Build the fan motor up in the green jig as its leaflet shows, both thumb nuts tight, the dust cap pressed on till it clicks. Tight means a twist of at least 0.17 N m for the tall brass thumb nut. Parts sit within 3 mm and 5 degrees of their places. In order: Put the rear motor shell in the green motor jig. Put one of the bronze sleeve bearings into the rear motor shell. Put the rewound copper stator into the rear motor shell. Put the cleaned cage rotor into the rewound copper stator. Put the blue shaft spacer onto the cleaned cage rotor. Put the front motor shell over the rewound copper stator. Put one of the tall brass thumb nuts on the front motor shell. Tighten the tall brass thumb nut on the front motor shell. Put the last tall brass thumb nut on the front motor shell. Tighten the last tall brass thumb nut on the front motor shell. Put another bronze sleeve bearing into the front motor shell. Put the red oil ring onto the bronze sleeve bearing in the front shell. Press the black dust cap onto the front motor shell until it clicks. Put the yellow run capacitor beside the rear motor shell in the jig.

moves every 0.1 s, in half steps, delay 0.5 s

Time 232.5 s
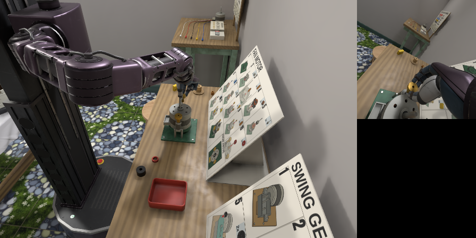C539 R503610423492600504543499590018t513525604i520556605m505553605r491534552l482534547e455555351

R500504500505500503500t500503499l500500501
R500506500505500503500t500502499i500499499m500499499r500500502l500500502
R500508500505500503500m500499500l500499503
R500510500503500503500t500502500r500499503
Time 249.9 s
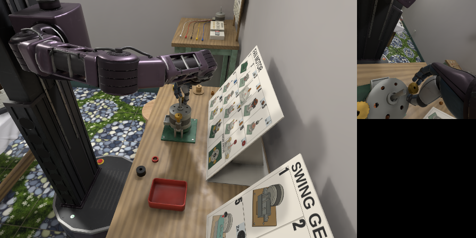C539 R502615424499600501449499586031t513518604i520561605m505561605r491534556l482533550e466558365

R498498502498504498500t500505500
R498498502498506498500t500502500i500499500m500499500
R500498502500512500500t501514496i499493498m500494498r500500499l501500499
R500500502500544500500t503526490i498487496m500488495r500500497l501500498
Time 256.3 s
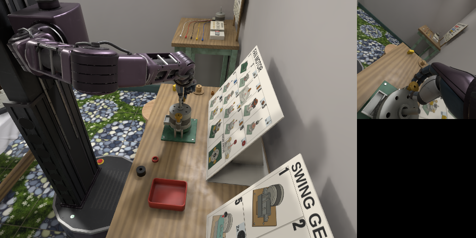C539 R502615423500600499528501596017t512526604i521555605m505555604r492534552l483533548e458551354

R500498502500576500500l500501499
R500498500500590498500r499501499
R502498502498604498500t503510497i499493498m500495498r499501499
R502498502500614498500t503517494i498490497m500492497l500501499e545500567
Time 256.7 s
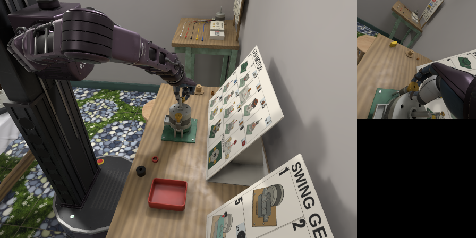C539 R502615424500600499563501577017t512525604i520555605m505555605r492533550l483533545e456536358

R501498504500616498500t503519493i498489497m500492497r500501499e548460599
R500498502498588498500t503520493r500501499l500501499e535450594
R500496502496546499500t503519494
Rt503518494i499491497m500494498
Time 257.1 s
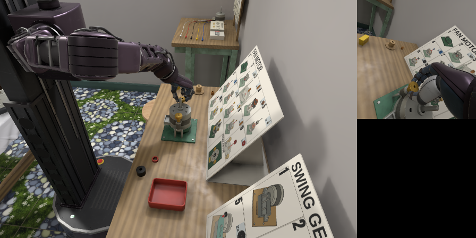C539 R502615424499600500595501532018t513525604i520556605m505555605r492534548l482534544e458544356

Rt503516495i499492498m500495498r500501500
Rt503513496i499494498m500497499
Rt502508498i499496499m500498499
R502498500500494500500t500502500i500499500m500499500r500499500e496492499
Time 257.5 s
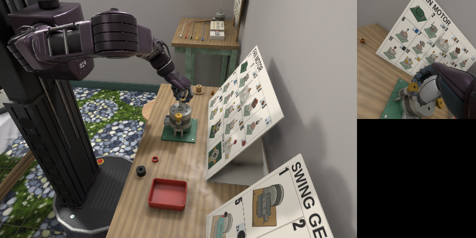C539 R502615424500600500594500466017t512525604i520554605m505554604r492535547l482535543e466540372

R502498500500480500500t500499500i500501500m500501500e492486492
R500498500500444500500t500498500i500503500m500503500
R498500502500408502500t500497499i500505500m500505500e464496431
R498500500500388502500e457512419
R498500500500388500500t500497500i500502500r500500501l500500501e459516427
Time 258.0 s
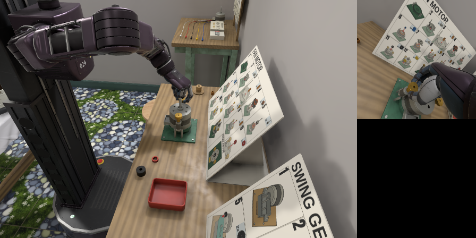C539 R502615424500600500593500464018t513524604i520555605m505554605r492536547l482535543e466539374

R498500502502410500500i500501500m500502500r500500503l500499503
R497500503502430500500r500499503
R499498504502444500500r500499506l501499504
R500498502502446500500r500499504l500500503e498466518
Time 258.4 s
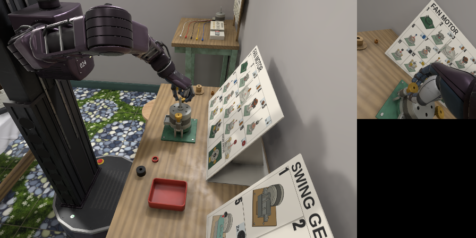C539 R502615424499600500600501499024t513521604i520558605m505557605r492535547l482535543e462537367

R502498500500450498500r500500504e500494502
R502498502500452498500l500500501
R500500502500450500500l500500501
R498500502500450500500
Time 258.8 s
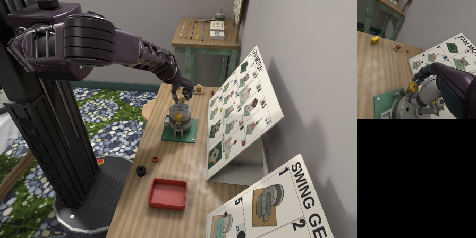C539 R502615424499600499581501559029t513518604i520560605m505560605r492535550l482534545e457537358

R498500502500446500500
R498500502500426500500l501499501
R498500502500402500500e528566523
R497500503500386500500
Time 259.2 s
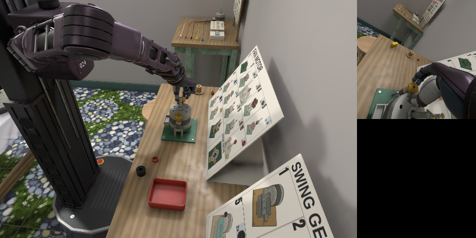C539 R502615424500600500558500581030t513518604i520560605m506560605r492534554l482534548e456536358

R499498504500390500500
R499498504500428500500
R497500503500470500500
R498500502
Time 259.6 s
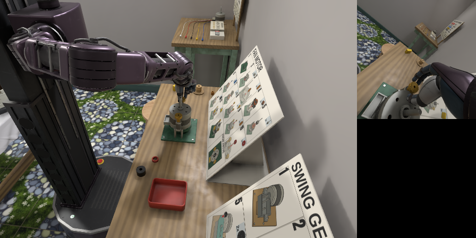C539 R502615424500600499518501598030t513518604i520560605m505560605r492534555l482534549e458551354

hold
hold
hold
hold
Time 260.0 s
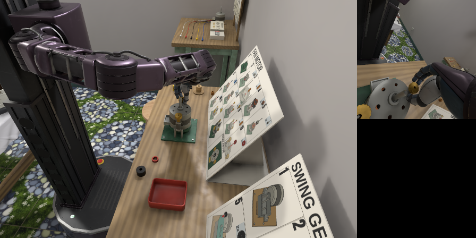C539 R502615424499600500451499587030t513518604i520560605m505560605r492534555l482533550e465560364

hold
R500500502
hold
Re502494502
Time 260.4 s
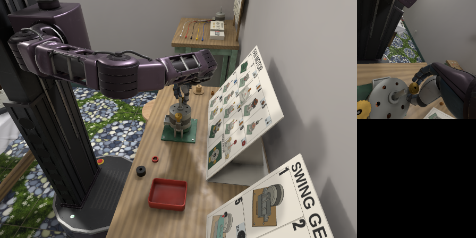C539 R502615424500600500449499586030t513518604i520560605m505560605r492534555l482533550e466560365

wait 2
Rt500505500i500495500m500496500
R498500502500504500500
R498498502500506500500i500495500m500496500
R498498502500516500500t500503500i499498500m500499500
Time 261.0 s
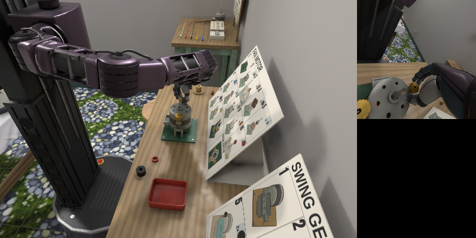C539 R502615424500600500449500586030t513518604i520560605m505560605r492534555l482533550e466560365

R500498502498550498500t501515496i499492498m499494498r500500499l500500499
R500500502498590500500t503528488i498486495m499487495r500500497l500500498e461468444
R498498502500610500500t504531486i498484494m499486494
R498498502500608498500t504526489m500488495l501500498
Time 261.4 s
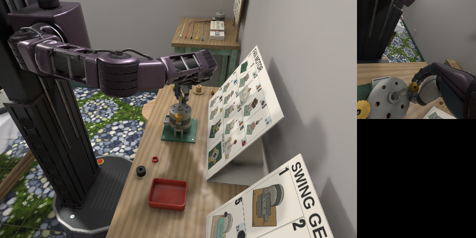C539 R502615424500600500450500587023t513521604i520557605m505557605r492534555l482533550e466559365

R497498503500590498500t504521492i497486495m500490496r500500498l501500498e476426489
R497498503502566498500t503516495i498490497m500492498r500500498
R499498504502552500500t503511497i498493498m500495499r500500498l500500498
R500498502500550500500t502507498i499495499m500498499r500500498l500500498
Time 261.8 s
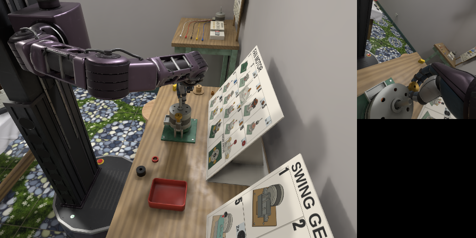C539 R502615424500600499491501600016t512526603i520555605m505554604r492534553l482533548e462557359

R498500502500552502500t502503500i499497500m501500500r500500498e501460523
R495500503500562502500t501503499r499501499l500501499e498526483
R500500502500572500500t502503499m500499500l500501500e501568466
R502498498500584498500t502503499i500498499r500501501l500501501
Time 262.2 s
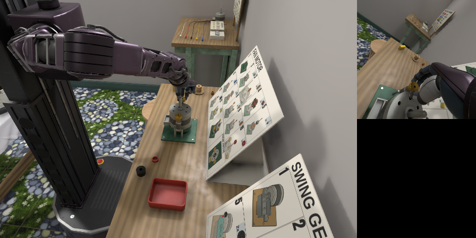C539 R502615424500600500547500588016t512525604i520555605m505554605r492534551l483533546e456543355

R502498500498598498500t501502500r500500502l500500502
R502498502498610500500t500504499i499496499m500496499e540508552
R499498504500614500500t500509497i499494498m500495498r500500499l500500499e546474588
R500498502500604498500t500511497e539450601
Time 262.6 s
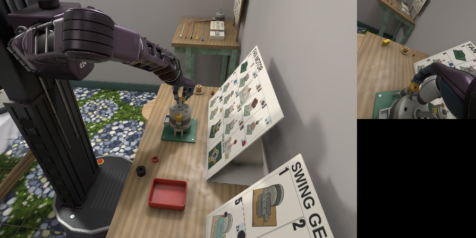C539 R501615424499600500577501564019t512524604i520555606m506556605r492534549l482534544e456536358

R500498500498564498500r500500498
Rt501513497i499495499m500495498r500501498l500501498
Rt502514496i499494499m500494498
R498498500m500495498
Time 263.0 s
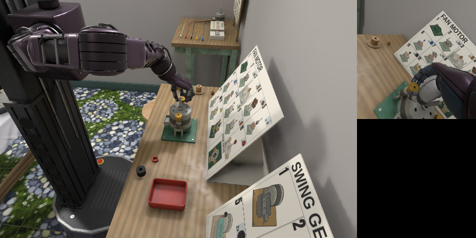C539 R502615424499600500599501511019t513523604i520555605m505555605r492535551l482534546e461544361

Rt502511497i499495498r500501499
Rt501505499i499498499m500498499e498488508
R500498502t500499500i500501500m500501500r500500501
R500498502500502500500t500497500i500503500m500503500r500499501e500486510
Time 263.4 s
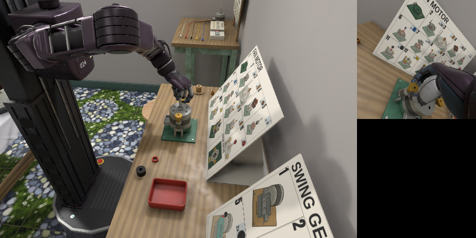C539 R502615424500600500593500464018t512524604i520554605m505555605r492535548l482535544e466538374

Rt500496500i500505500m500505500
Rt500496500
Ri500504500l500500501
Rr500500502
